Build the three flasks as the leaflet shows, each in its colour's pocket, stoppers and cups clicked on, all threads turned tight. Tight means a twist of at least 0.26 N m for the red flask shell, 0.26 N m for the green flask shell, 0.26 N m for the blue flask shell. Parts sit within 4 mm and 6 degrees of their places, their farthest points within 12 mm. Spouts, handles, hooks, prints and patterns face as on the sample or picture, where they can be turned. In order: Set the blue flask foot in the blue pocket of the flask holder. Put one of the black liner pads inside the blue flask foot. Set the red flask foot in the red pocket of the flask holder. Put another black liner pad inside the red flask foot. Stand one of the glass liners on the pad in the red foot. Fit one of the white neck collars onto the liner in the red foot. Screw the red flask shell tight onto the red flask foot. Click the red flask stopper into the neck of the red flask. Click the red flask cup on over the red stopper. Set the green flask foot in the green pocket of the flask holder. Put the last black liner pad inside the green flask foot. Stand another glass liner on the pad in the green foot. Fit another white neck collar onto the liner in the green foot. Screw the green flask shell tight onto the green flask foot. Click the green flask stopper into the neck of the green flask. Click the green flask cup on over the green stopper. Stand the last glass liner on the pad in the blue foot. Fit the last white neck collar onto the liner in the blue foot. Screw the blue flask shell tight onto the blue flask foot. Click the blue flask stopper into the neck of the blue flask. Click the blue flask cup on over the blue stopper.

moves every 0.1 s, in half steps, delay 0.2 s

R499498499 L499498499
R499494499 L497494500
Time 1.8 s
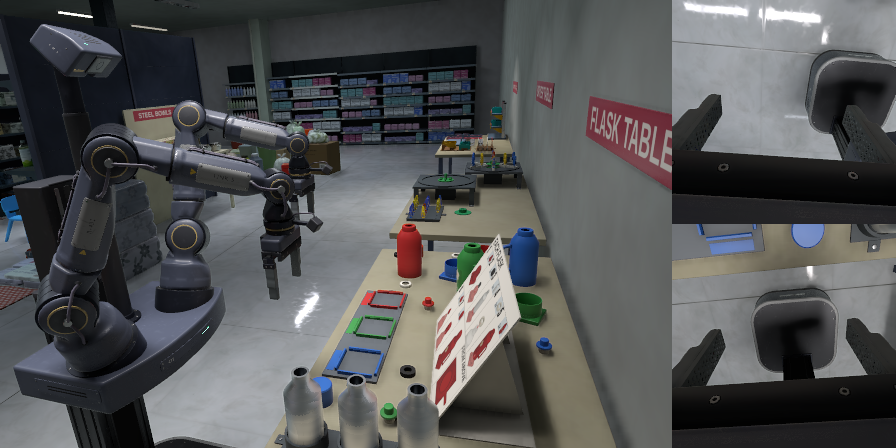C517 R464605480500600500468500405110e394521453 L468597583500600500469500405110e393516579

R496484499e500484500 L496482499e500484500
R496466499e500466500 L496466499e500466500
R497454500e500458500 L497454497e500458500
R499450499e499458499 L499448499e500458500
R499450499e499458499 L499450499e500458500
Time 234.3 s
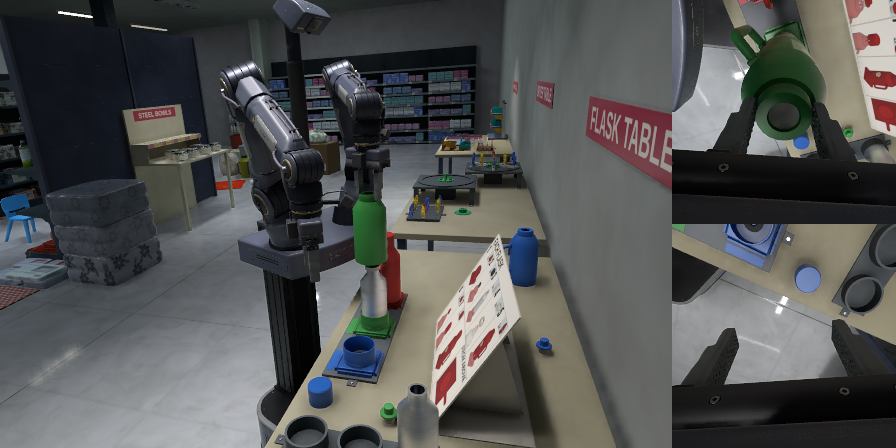C517 R479595475500600500519500402084e443494531 L516570533499600501574501433049e502494608

hold
hold
hold
L500498506
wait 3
L503518503
L504540501
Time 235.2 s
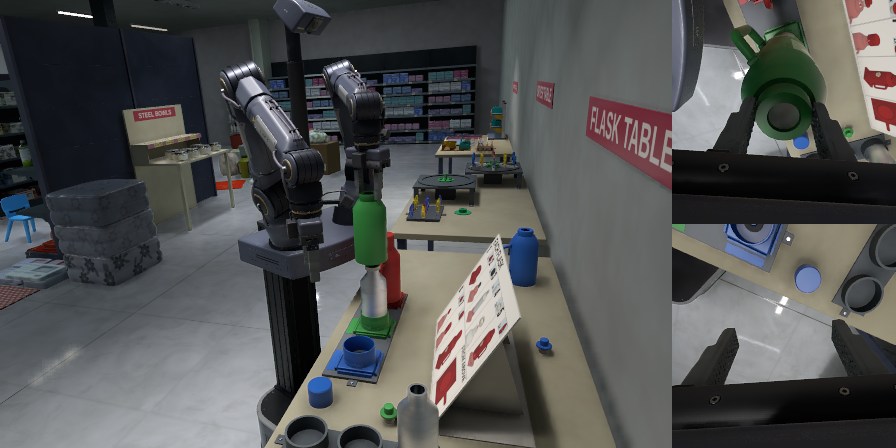C517 R479595475500600500519500402084e443494531 L516570534499600501574501433049e502494609

L503558500
L501570501
L500580503
L499584504
L499588504
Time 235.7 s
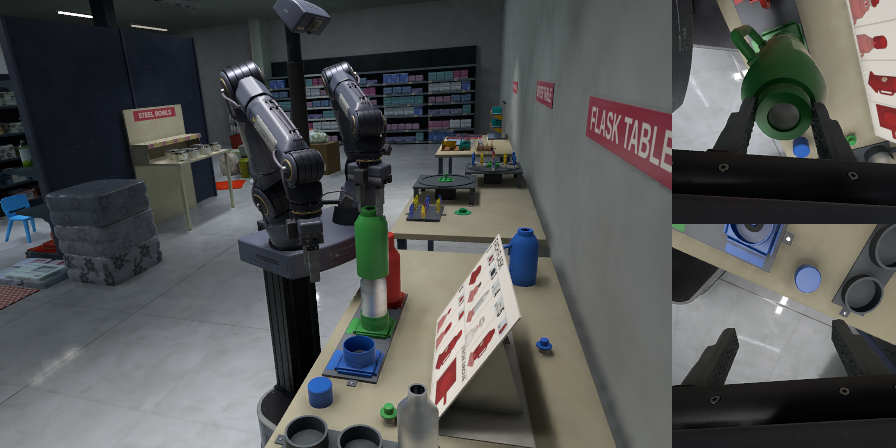C517 R479595475500600500519500402084e443494531 L517585533499600501574501433049e501496603

L500580503
L501566504
L501546504
L500524503
hold
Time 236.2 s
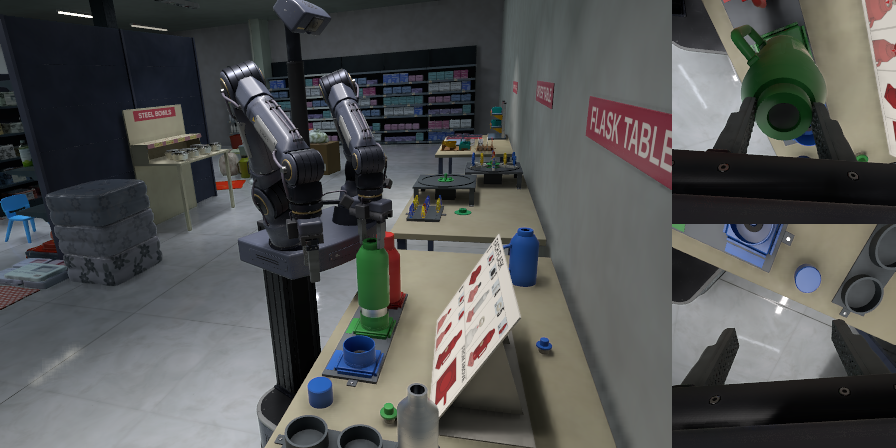C517 R479595475500600500519500402084e443494531 L517606534500600501574501433049e500502594

hold
hold
L500500503
L500504503
L500510503
L500510503
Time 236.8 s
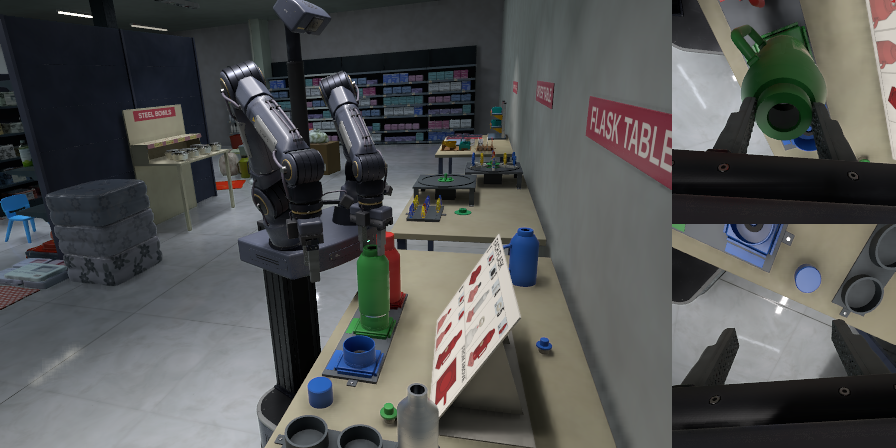C517 R479595475500600500519500402084e443494531 L517609533500600500574501433049e500502593

L500508503
L500512503
L500498503
hold
hold
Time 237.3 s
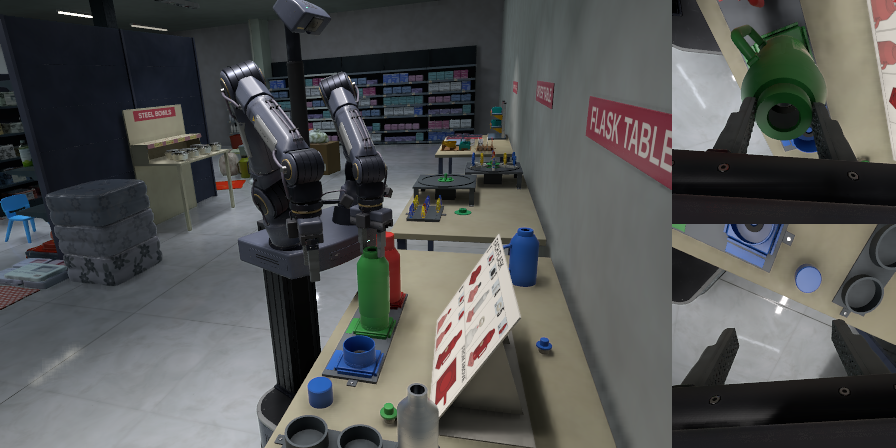C517 R479595475500600500519500402084e444494530 L517610534500600500574500433049e500503592

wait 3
L500500503
L500502503
hold
hold
L500498503
L500494503
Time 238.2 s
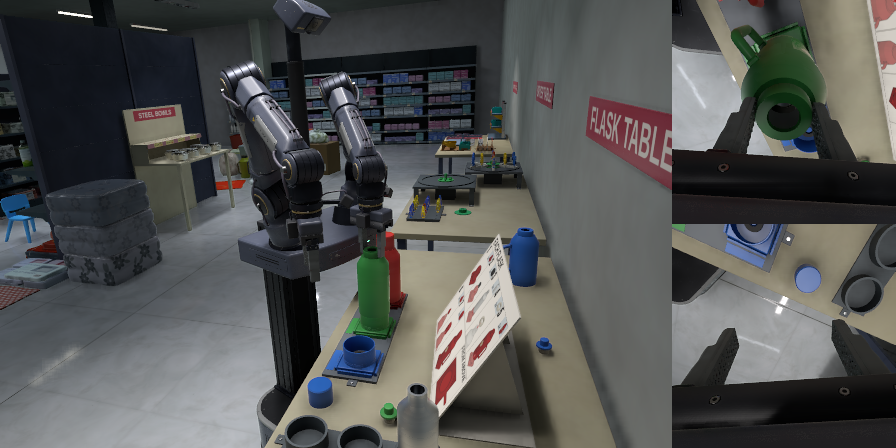C517 R479595475500600500519500402084e443494531 L517610533500600500574500433049e500503592

L500490503
L500490503
hold
L500496503
hold
hold
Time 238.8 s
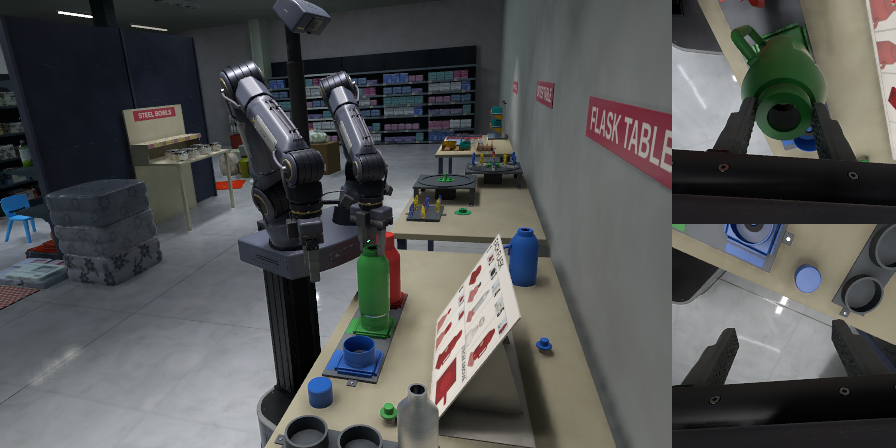C517 R479595475500600500519500402084e443494531 L517608533500600501574501433049e500502593

hold
L499504501
L500508500
L500510500
L500510503
L500510503
L500498503
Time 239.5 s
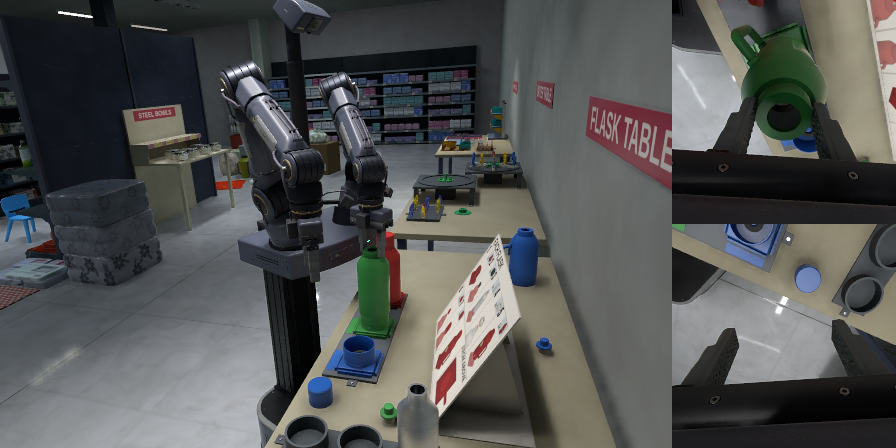C517 R479595475500600500519500402084e443494531 L517610533500600501574501433049e500503592

hold
hold
hold
hold
hold
